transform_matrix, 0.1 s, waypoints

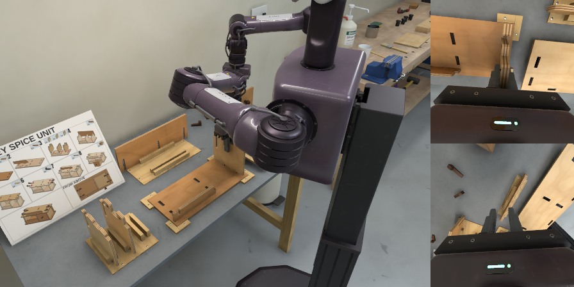R 435 -429 209, 0 0 -100, -98 -18 0, 24. L 352 -165 112, 0 0 -100, -34 -94 0, 9. Base. Camera -54 783 901, 35 -72 -60, -90 -43 -1
right matrix: 0.179 -0.984 0.005 0.435 -0.984 -0.179 0.001 -0.429 0.000 -0.005 -1.000 0.209; gripper: 0.024
left matrix: 0.939 -0.343 0.002 0.352 -0.343 -0.939 0.001 -0.165 0.001 -0.002 -1.000 0.112; gripper: 0.009
base: 0.000 0.000 0.000

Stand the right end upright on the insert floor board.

right matrix: 0.171 -0.985 0.004 0.435 -0.985 -0.171 0.003 -0.428 -0.002 -0.005 -1.000 0.209
left matrix: 0.940 -0.342 0.004 0.352 -0.342 -0.940 -0.008 -0.163 0.006 0.006 -1.000 0.107; gripper: 0.000
